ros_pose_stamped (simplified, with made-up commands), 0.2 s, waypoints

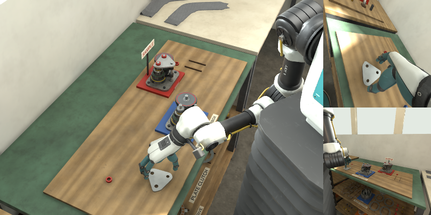R 341 -287 58, 2 -1 -100, 98 -21 2, 85, tips 15 -3 124, 24 97 125, 6 97 126, -10 40 66, -21 39 60. Camera 684 358 1074, -33 -63 -70, -88 47 1
pose: {position: {x: 0.3414, y: -0.2874, z: 0.0584}, orientation: {x: 0.778, y: 0.629, z: 0.003, w: 0.009}}
gripper: {position: 0.0852}
thumb: {thumb_x: 0.0147, thumb_y: -0.0032, thumb_z: 0.1241}
index: {index_x: 0.0238, index_y: 0.0970, index_z: 0.1254}
middle: {middle_x: 0.0063, middle_y: 0.0969, middle_z: 0.1256}
ring: {ring_x: -0.0099, ring_y: 0.0400, ring_z: 0.0659}
little: {little_x: -0.0210, little_y: 0.0394, little_z: 0.0595}

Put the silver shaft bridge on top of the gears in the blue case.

pose: {position: {x: 0.3422, y: -0.2869, z: 0.0431}, orientation: {x: 0.780, y: 0.625, z: 0.003, w: 0.010}}
gripper: {position: 0.0871}
thumb: {thumb_x: 0.0148, thumb_y: -0.0045, thumb_z: 0.1241}
index: {index_x: 0.0238, index_y: 0.0981, index_z: 0.1254}
middle: {middle_x: 0.0068, middle_y: 0.0980, middle_z: 0.1256}
ring: {ring_x: -0.0100, ring_y: 0.0399, ring_z: 0.0658}
little: {little_x: -0.0213, little_y: 0.0393, little_z: 0.0589}
